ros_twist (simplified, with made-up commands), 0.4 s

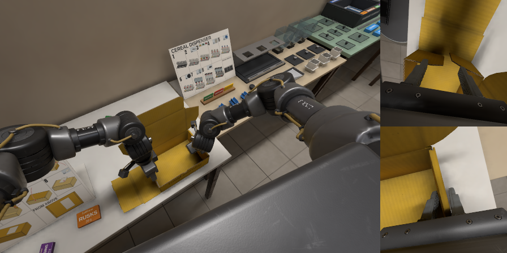R 506 -230 32, 43 -9 -90, 13 -98 16, 23. L 443 10 88, -1 0 -100, 98 20 -1, 65. Base. Camera 117 -29 801, 53 -23 -81, -40 -92 0

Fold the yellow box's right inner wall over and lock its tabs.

right_twist: {linear: {x: 0.001, y: -0.003, z: -0.004}, angular: {x: 0.00, y: 0.00, z: -0.02}}
right_gripper: {position: 0.020}
left_twist: {linear: {x: -0.001, y: 0.001, z: -0.007}, angular: {x: 0.00, y: 0.00, z: 0.00}}
left_gripper: {position: 0.054}
cmd_vel: {linear: {x: 0.000, y: 0.000}, angular: {z: 0.000}}
